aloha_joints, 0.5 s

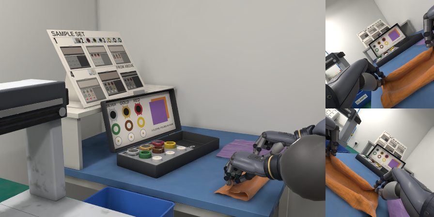R joints 28 29 -64 102 -26 -40 73, 555 -12 46, 51 26 -82, 77 28 57, 0, tips 15 41 125, 25 51 126, 3 46 125, -10 43 56, -22 42 51. L joints 35 52 -83 115 -34 -66 104, 517 188 45, 57 -3 -82, -82 -6 -57, 0, tips 16 -41 125, 25 -52 126, 2 -47 126, -10 -43 56, -22 -42 51. Torso joints 767. Base. Camera 27 961 432, 69 -70 -20, -71 -70 0
[0.618, 0.899, -1.443, 2.011, -0.594, -1.145, 1.821, 0.00, 0.016, -0.041, 0.125, 0.025, -0.052, 0.126, 0.002, -0.047, 0.126, -0.010, -0.043, 0.056, -0.022, -0.042, 0.051, 0.484, 0.508, -1.121, 1.775, -0.453, -0.693, 1.276, 0.00, 0.015, 0.041, 0.125, 0.025, 0.051, 0.126, 0.003, 0.046, 0.125, -0.010, 0.043, 0.056, -0.022, 0.042, 0.051, 0.767, 0.000, 0.000, 0.000]

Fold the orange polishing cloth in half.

[0.662, 0.901, -1.465, 2.007, -0.490, -1.129, 1.796, 0.00, 0.017, -0.060, 0.118, 0.022, -0.042, 0.122, 0.005, -0.038, 0.121, -0.010, -0.043, 0.056, -0.021, -0.041, 0.052, 0.540, 0.506, -1.159, 1.763, -0.323, -0.738, 1.219, 0.00, 0.017, 0.060, 0.117, 0.021, 0.041, 0.122, 0.005, 0.038, 0.121, -0.010, 0.043, 0.056, -0.021, 0.041, 0.051, 0.766, 0.000, 0.000, 0.000]
